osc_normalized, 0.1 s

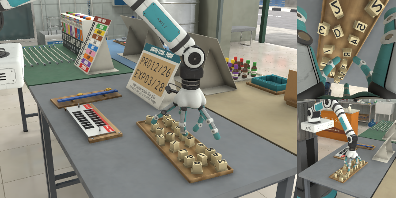R 668 -168 67, 0 0 -100, 86 -52 0, 158, tips 0 -119 127, 112 -36 129, 16 21 147, -69 95 130, -25 -8 147. Base. Camera 197 -1053 530, 33 88 -34, 94 -34 0

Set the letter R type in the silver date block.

[0.005, 0.001, -0.058, 0.000, 0.000, 0.000, -1.00, 0.000, 0.000, 0.000, 0.000, 0.000, 0.000, 0.000, 0.000, 0.000, 0.000, 0.000, 0.000, 0.000, 0.000, 0.000, 0.000, 0.000, 0.000]
